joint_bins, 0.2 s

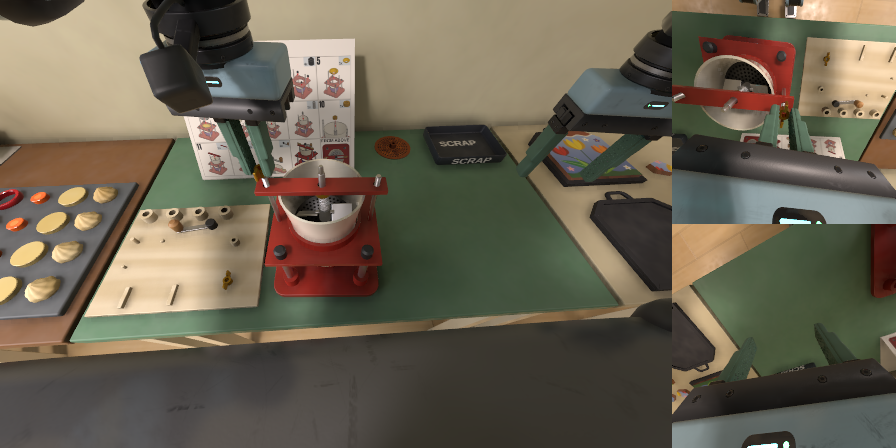R joints 139 69 -89 116 -74 105 -120, 420 -347 223, 0 -1 -100, 18 98 -1, 81. L joints 148 27 -94 107 118 -91 69, 421 80 257, -1 0 -100, 18 98 -1, 15. Torso joints 382. Base. Head -4 56. Camera 194 -5 452, 55 -4 -83, -7 -100 0

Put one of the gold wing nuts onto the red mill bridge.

128 128 128 128 128 128 128 188 127 127 128 128 127 128 128 0 128 128 128 128 128 128
